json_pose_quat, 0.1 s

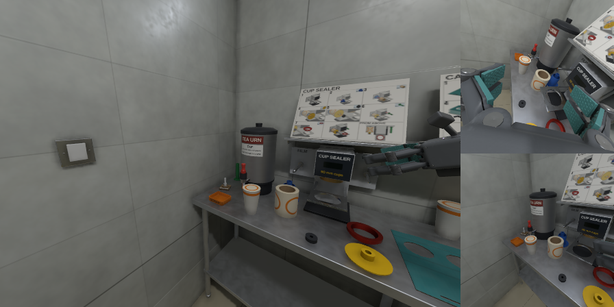R 602 -313 367, 70 59 -40, 66 -75 5, 112. Base. Camera 141 14 479, 96 16 -22, 16 -99 0
{"arm": {"position": [0.602, -0.313, 0.367], "rotation": [0.173, -0.777, -0.308, -0.522], "gripper": 0.112}, "base": [0.000, 0.000, 0.000]}

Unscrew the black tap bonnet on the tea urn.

{"arm": {"position": [0.603, -0.313, 0.367], "rotation": [0.173, -0.777, -0.308, -0.521]}, "base": [0.054, 0.000, 0.000]}
